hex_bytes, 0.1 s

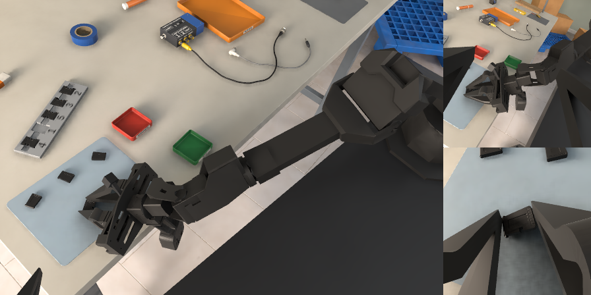R -156 590 280, -80 56 21, 25 1 97, 25. L -155 344 98, 35 18 92, 94 -6 -35, 66. Camera 602, 10 81 58, 99 -12 0

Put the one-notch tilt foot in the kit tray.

800800800800800800A66800800800800800800000
